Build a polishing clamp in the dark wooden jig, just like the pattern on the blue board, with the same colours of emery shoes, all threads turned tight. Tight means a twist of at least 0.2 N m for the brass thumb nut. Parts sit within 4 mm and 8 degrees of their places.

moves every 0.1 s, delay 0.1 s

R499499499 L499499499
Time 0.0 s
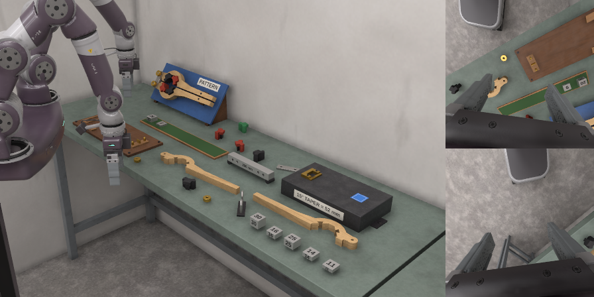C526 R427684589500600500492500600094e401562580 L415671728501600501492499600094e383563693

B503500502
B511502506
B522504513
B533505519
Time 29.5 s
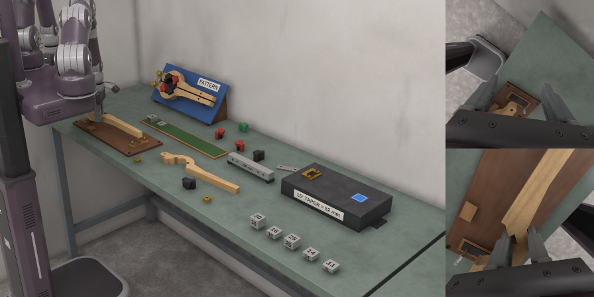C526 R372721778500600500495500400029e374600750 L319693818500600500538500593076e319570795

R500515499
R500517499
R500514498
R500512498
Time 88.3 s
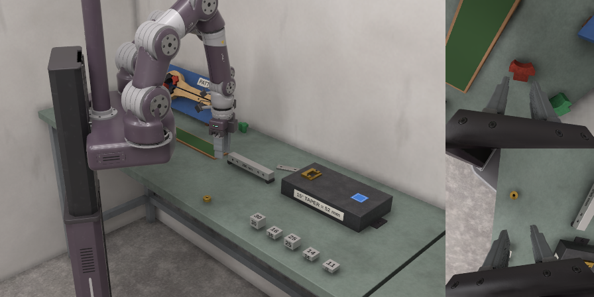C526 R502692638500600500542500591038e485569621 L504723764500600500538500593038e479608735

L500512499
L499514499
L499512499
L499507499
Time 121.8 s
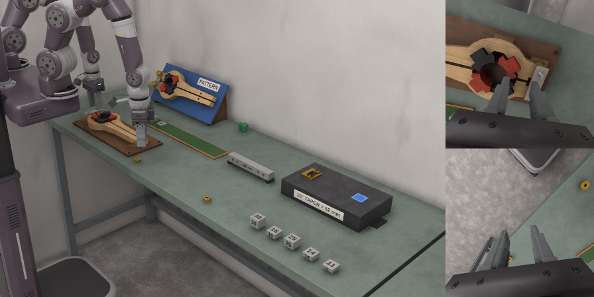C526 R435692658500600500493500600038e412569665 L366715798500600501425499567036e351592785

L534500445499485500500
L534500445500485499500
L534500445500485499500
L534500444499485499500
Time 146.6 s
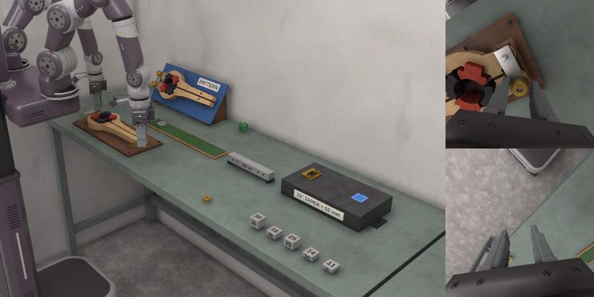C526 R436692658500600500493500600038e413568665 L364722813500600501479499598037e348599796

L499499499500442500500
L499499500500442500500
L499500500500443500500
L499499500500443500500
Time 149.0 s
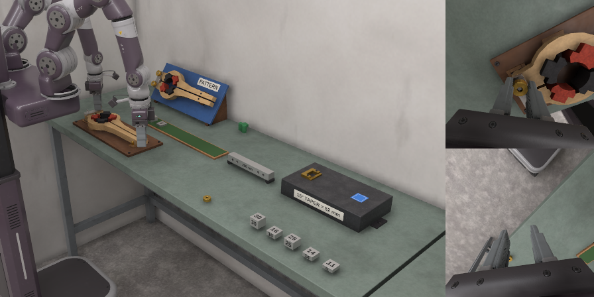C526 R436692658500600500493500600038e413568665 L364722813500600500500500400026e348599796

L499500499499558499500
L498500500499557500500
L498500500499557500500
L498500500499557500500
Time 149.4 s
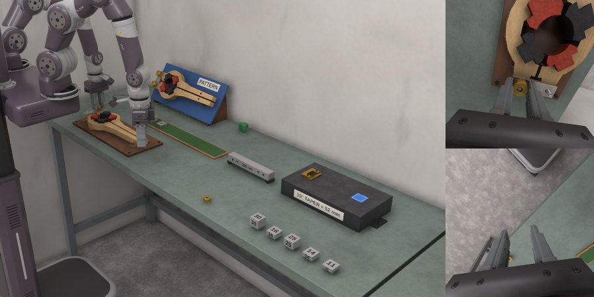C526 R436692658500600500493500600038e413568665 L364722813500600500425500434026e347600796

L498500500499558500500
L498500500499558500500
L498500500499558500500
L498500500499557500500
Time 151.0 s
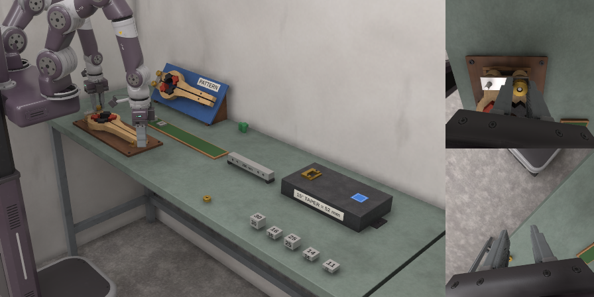C526 R436692658500600500493500600038e413568665 L364722813500600501589499545026e348599796

L499500500500558500500
L499500500500554500500
L499500500500534499500
hold
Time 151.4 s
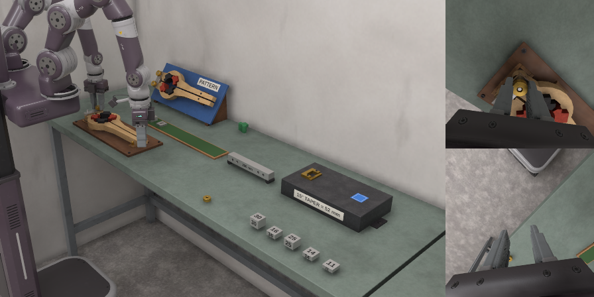C526 R436692658500600500493500600038e413568665 L364722813500600500593500464026e348599796

L499500500500502500500
hold
hold
L499500500500487500511
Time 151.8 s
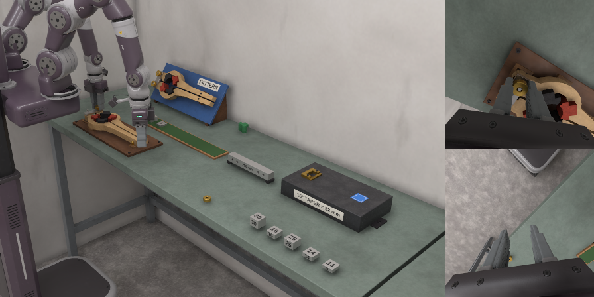C526 R436692658500600500493500600038e413568665 L364722813500600500589500454026e348599796

L499500500500473500500
L499500500500459500500
L498499500500449500500
L498499499500444500500
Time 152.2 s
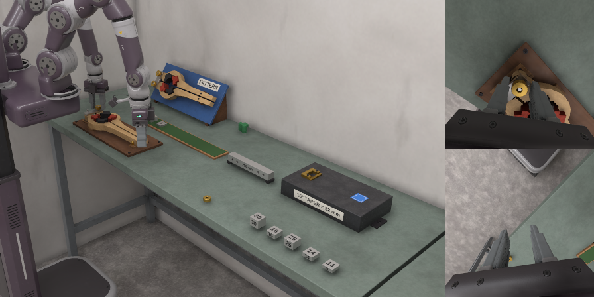C526 R436692658500600500493500600038e413568665 L364722813501600500599500488037e348600796

L499499500501443500500
L499499500501443501500
L499499500500443501500
L499499500500442500500
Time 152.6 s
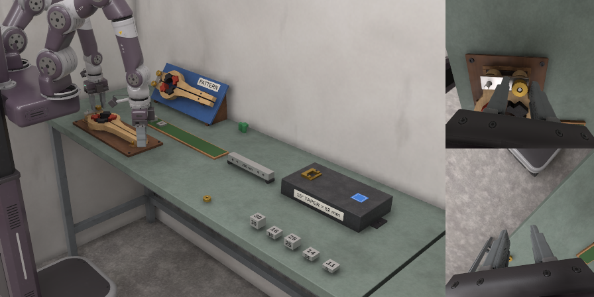C526 R435692658500600500493500600038e413568664 L364722813500600501576499565037e348599796

L499500500500442500500
L499500499500443500500
L498499499500443500500
L499499500501443501500
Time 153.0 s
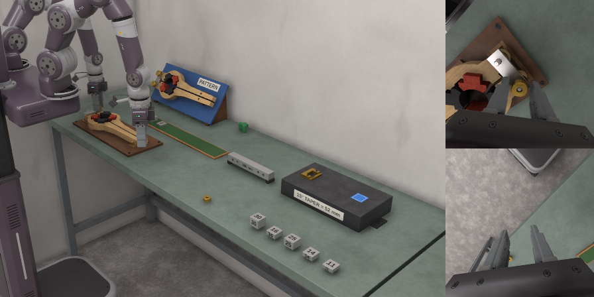C526 R436692658500600500493500600038e413568664 L364722813500600500501500600037e348600796

L499499500501443501500
L499499500500443500500
L499499500500442500500
L499500500500442500500
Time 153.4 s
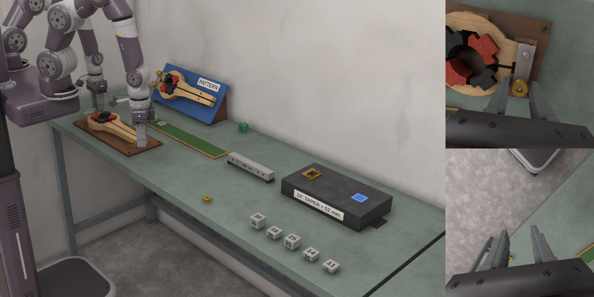C526 R436692658500600500493500600038e413568664 L364722813499600500426499567037e348600796

L499500499501443500500
L499499499501443500500
L499499500500443500500
L499500500500443500500
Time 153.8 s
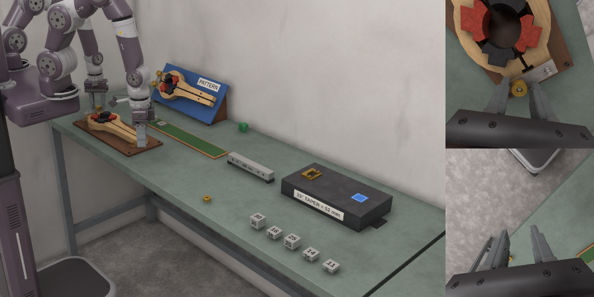C526 R436692658500600500493500600038e413568664 L364722813499600500401499489037e348600796

L499500500500443500500
L499499500501443500500
L499499500501442501500
L499499500500442500500
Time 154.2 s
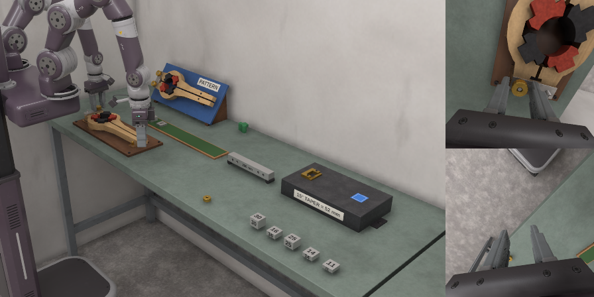C526 R436692658500600500493500600038e413568664 L364722813500600499442499418037e348600796

L499499500500447500500
L499499500500467500500
L499500499500488500500
hold
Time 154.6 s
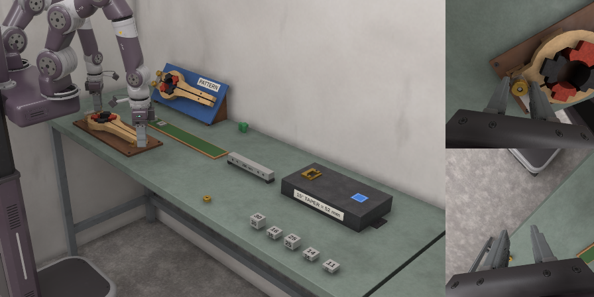C526 R436692658500600500493500600038e413568664 L364722813500600499509499400037e348600797

hold
hold
hold
L499499500500512500463
L499499500500527500500
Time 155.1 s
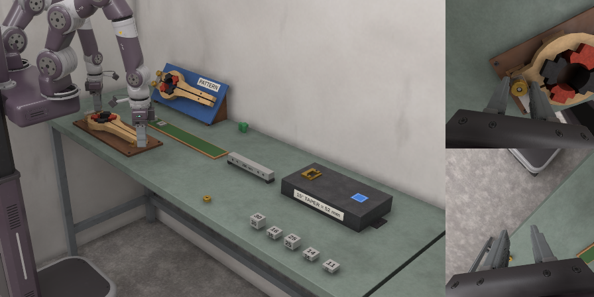C526 R436692658500600500493500600038e413568664 L364722813500600499511499401037e348600796

L499499500500542500500
L498499500500553499500
L498499500499558499500
L498499500499559500500
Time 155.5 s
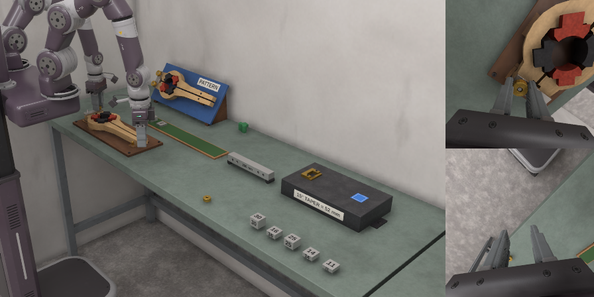C526 R436692658500600500493500600038e413568664 L364722813500600500456500410026e348600796

L498499500500559500500
L498499500499559500500
L498499500499560500500
L498499500499560500500
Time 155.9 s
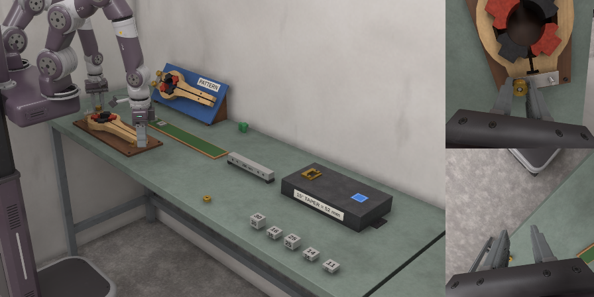C526 R436692658500600500493500600038e413568664 L364722813499600500403500476026e348600796

L498499500499559500500
L498499500499559500500
L498499500500560500500
L498499500500560500500
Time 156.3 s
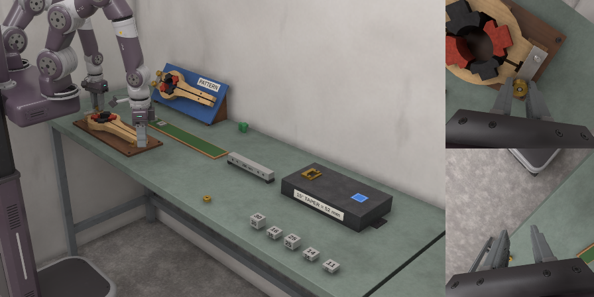C526 R436692658500600500493500600038e413568664 L364722813499600500419499559026e348600796

L498499500499559500500
L499499500499560500500
L499499501500561499500
L499499500500557499500
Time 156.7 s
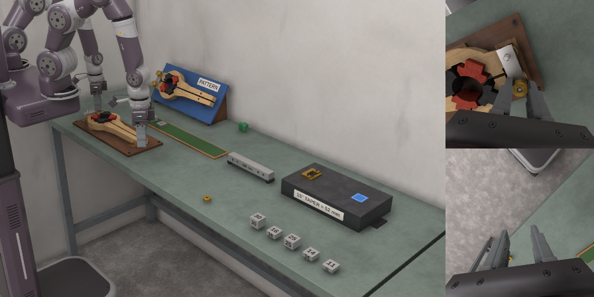C526 R436692658500600500493500600038e413568664 L364722813499600500493500600027e349599796

L499499500500535500500
L499500500500513500500
L499500500500503500500
hold
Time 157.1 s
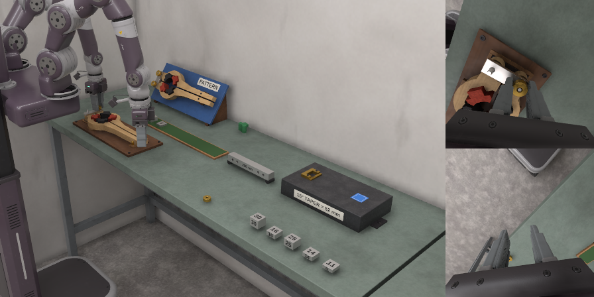C526 R436692658500600500493500600038e413568665 L364722813500600501545499589026e349599797

hold
L499500500500520500500
L499500500500536499500
L499499500500528499500
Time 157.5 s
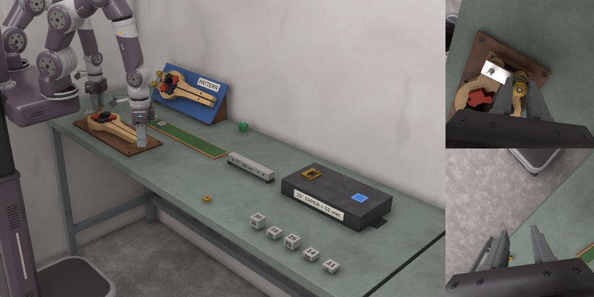C526 R436692658500600500493500600038e413568665 L364722813500600501554499584026e349599797

L499499500500511500500
hold
hold
L499499500500519500500
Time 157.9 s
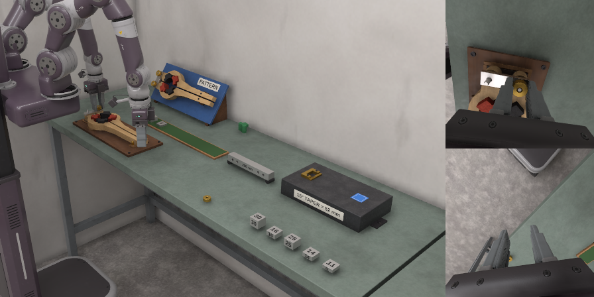C526 R436692658500600500493500600038e413568664 L364722813500600501573499568026e349599797

L499499500499539500500
L499499499499548499500
L499499499500545499500
L499499499500529500500
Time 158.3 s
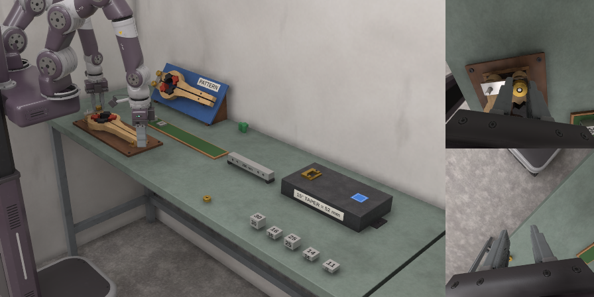C526 R436692658500600500493500600038e413568664 L364722813501600501598499522027e349599797

hold
L498500500
hold
L498500500500500500511
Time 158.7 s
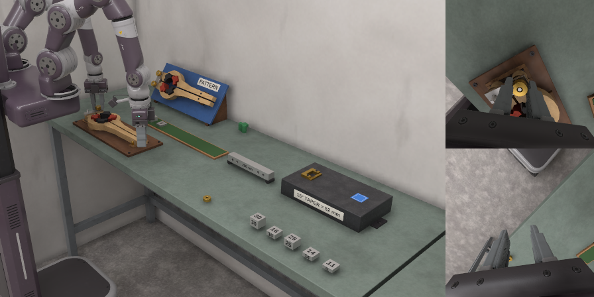C526 R436692658500600500493500600038e413568664 L364722813500600501600500505026e349599797

hold
hold
L499499500
L499499500500497500500
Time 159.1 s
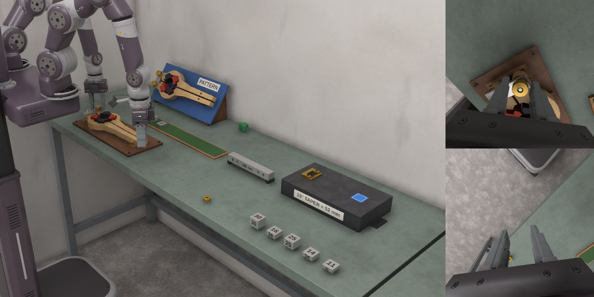C526 R436692658500600500493500600038e413568664 L364722813500600500600500505037e349599797

L499499500500481500500
L499499500500463500500
L499499500501454500500
L499499500501453500500
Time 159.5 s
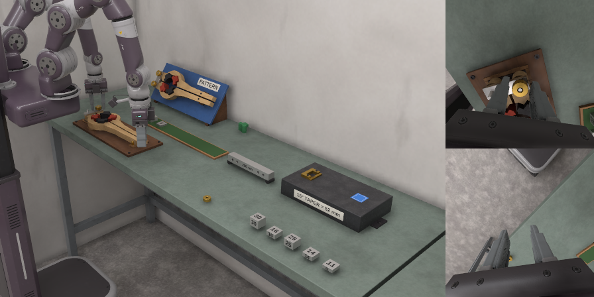C526 R436692658500600500493500600038e413568664 L364722813500600500595500532037e349599797

L499499500500453500500
L499500500500456500500
L499500500500472500500
hold
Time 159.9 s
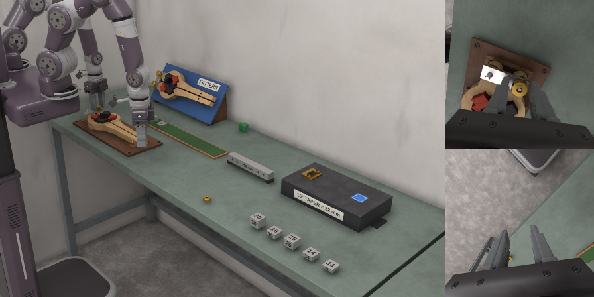C526 R436692658500600500493500600038e413568664 L364722813500600501549499587037e349599797

hold
hold
L499499500500500500463
hold
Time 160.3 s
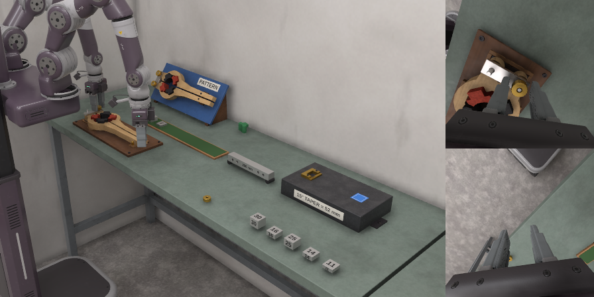C526 R436692658500600500493500600038e413568664 L364722813500600501546499589037e349599797

hold
hold
L499499500500511500500
L500499500500529500500
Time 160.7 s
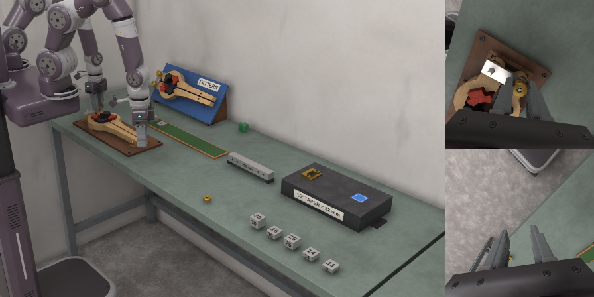C526 R436692658500600500493500600038e413568664 L364722813500600501547499588026e349599797

L500499499500543499500
L499499499500548499500
L499499500500537500500
L499499500500519500500
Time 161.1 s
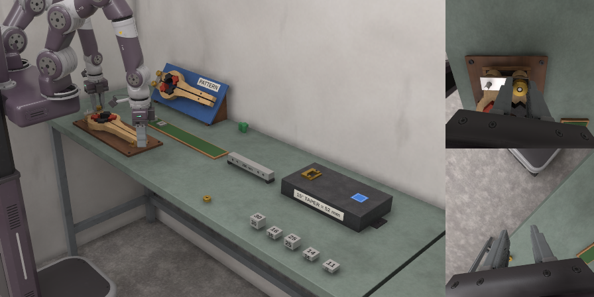C526 R436692658500600500493500600038e413568665 L364722813500600501588499547026e349599797

hold
hold
hold
L499499500500520500500
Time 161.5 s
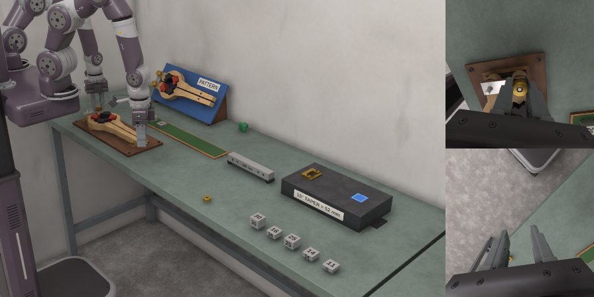C526 R436692658500600500493500600038e413568665 L364722813500600501592499539026e349599797

L499499500500539500500
L499499500499547499500
L499500499499545499500
L499500499500528500500
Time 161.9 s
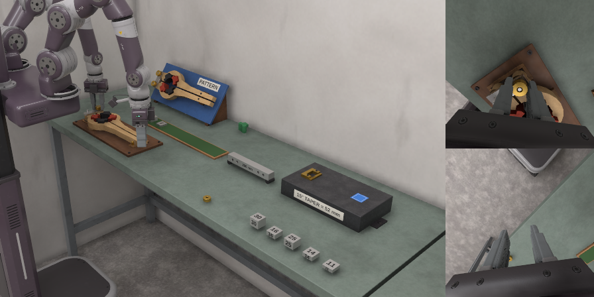C526 R436692658500600500493500600038e413568665 L364722813501600500599499487026e349599797

L499499500500511500500
L499499500
hold
L499499500500499499511
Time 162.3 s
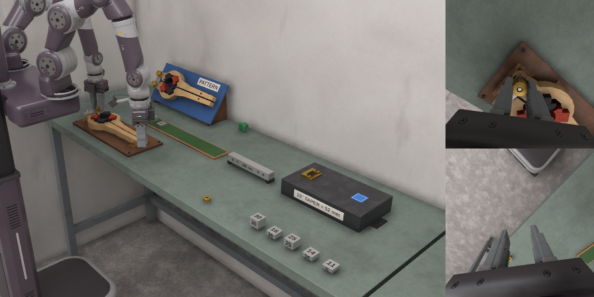C526 R436692658500600500493500600038e413568665 L364722813500600500596500471026e349599797

L499499500501488500500
L498500500501474500500
L499500499500461500500
L499499499500452500500
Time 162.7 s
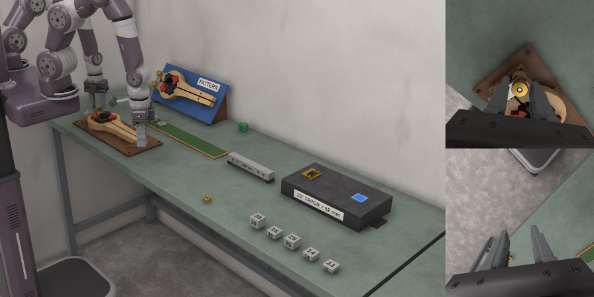C526 R436692658500600500493500600038e413568664 L364722813501600501600499496037e349599797

L499499500500449500500
Re501500500 L499499500500448500500e498501497
L498500500500447501500
L499499500501450501500
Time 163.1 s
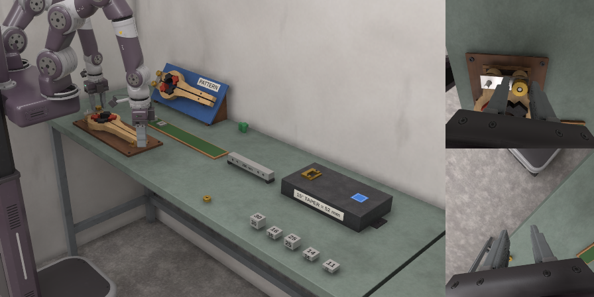C526 R436692658500600500493500600038e413568664 L364722813500600501576499566037e348599796

L499499500501468500500
hold
hold
hold
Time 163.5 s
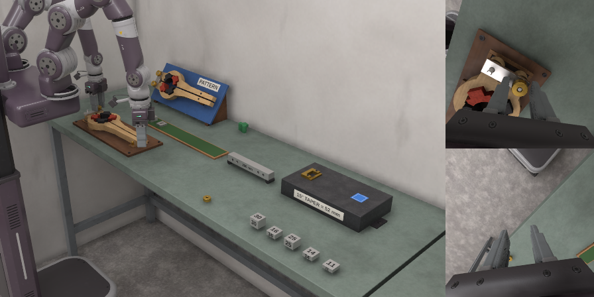C526 R436692658500600500493500600038e413568664 L364722813500600501546499589037e348599796

L499499500500500500463
hold
hold
hold
L499500500500511500500
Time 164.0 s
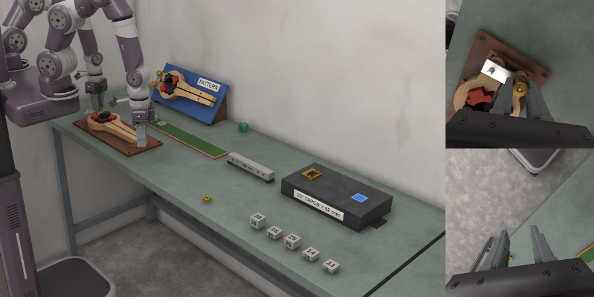C526 R436692658500600500493500600038e413568664 L364722813500600501546499589026e348599796

L499500500499529500500
L499500500499543500500
L499500500500547499500
L499500500500537499500
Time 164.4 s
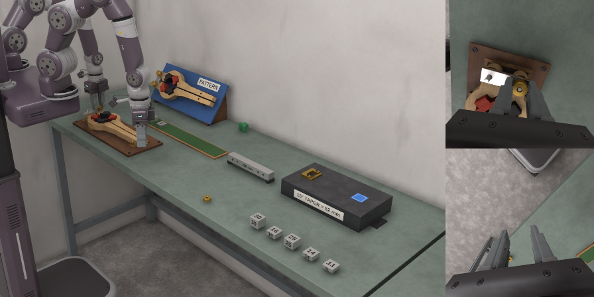C526 R436692658500600500493500600038e413568664 L364722813500600501580500561026e348599796

L499500500500519500500
L499499500500506500500
hold
hold
